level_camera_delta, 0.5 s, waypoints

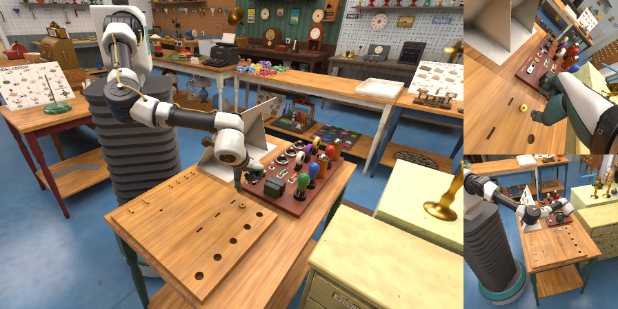R 51 497 632, 0 100 0, 62 0 79, 27, tips 15 18 124, 15 77 125, 7 43 75, -10 40 66, -21 39 60. Base. Camera 597, 1 51 86, 100 -1 0

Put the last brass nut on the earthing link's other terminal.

R497537499500501500498t500501501i500498500m499500500r500500500l500499500 B500500500
